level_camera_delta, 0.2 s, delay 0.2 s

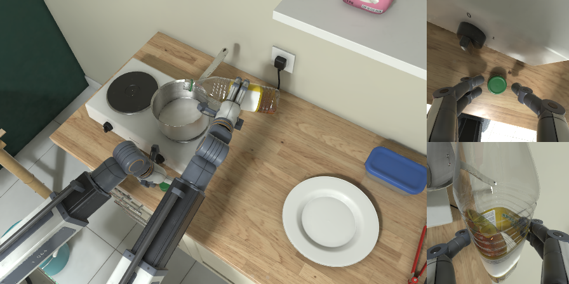R 7 844 657, 27 29 92, 34 -92 19, 74, tips 0 -46 145, 12 43 146, -12 46 147. L -231 1038 470, 16 98 14, 95 -12 -28, 48, tips 0 32 145, 12 -31 146, -12 -35 147. Camera 1067, -6 86 51, 100 7 0

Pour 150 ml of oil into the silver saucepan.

R496486500499500473485t500533493i500472495m500472496 L499428499510500487498t500500500i500500500m500503500
